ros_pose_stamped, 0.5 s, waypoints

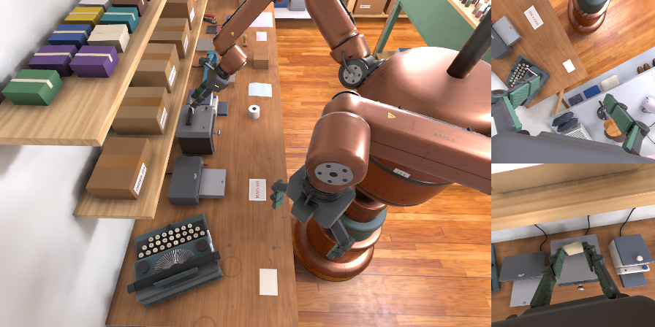R 400 -741 282, 48 -48 -74, -65 -76 7, 44. L 615 -19 501, 0 0 -100, 0 100 0, 138. Camera 851 53 1042, -40 -42 -81, -73 69 0
right_pose: {position: {x: 0.4001, y: -0.7414, z: 0.2819}, orientation: {x: 0.879, y: -0.309, z: 0.326, w: 0.157}}
right_gripper: {position: 0.0444}
left_pose: {position: {x: 0.6151, y: -0.0194, z: 0.5014}, orientation: {x: 0.000, y: 1.000, z: 0.000, w: 0.000}}
left_gripper: {position: 0.1380}

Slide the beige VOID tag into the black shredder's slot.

right_pose: {position: {x: 0.4130, y: -0.7535, z: 0.2787}, orientation: {x: 0.854, y: -0.354, z: 0.352, w: 0.147}}
right_gripper: {position: 0.0407}
left_pose: {position: {x: 0.6151, y: -0.0193, z: 0.5014}, orientation: {x: 0.000, y: 1.000, z: 0.000, w: 0.000}}
